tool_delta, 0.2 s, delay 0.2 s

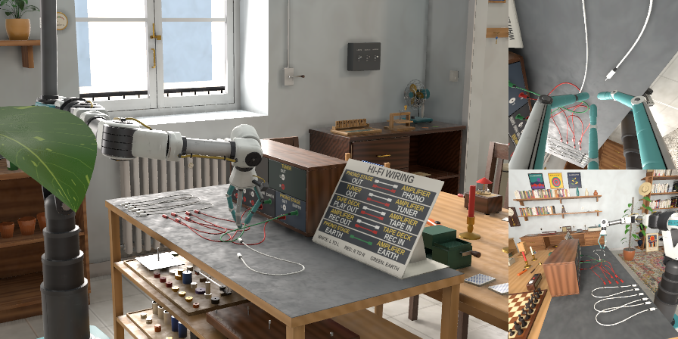R -41 592 2076, -5 93 36, -95 7 -31, 20, tips 0 -16 199, 14 9 199, -14 9 200. Base. Camera 700, 0 20 98, 100 0 0

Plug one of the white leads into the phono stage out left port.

R544519531496500489501t500500500i500500500m501500499
